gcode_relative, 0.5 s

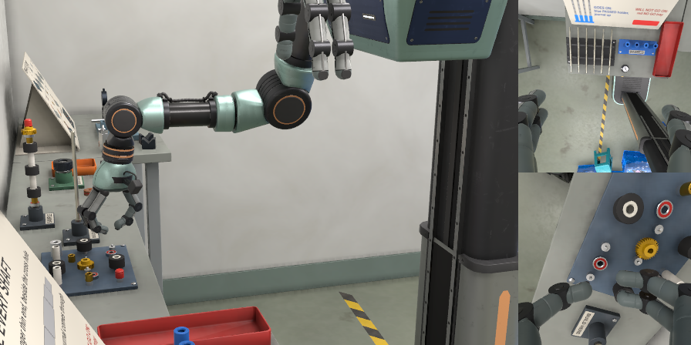R 475 -365 911, 15 -4 -99, 87 48 11, 24, tips 0 -21 130, 12 19 131, -12 20 130. L 314 326 1339, 0 0 -100, 0 -100 0, 126, tips 0 75 145, 12 -74 147, -12 -74 147. Base. Camera 574 1058 1436, -26 -92 -28, -96 27 0

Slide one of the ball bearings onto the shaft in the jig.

T1 G91 G1 X-1.5 Y2.8 Z-8.4 A0.2 B0.9 C0.7 S24.2
T2 G91 G1 X0.1 Y0.0 Z0.0
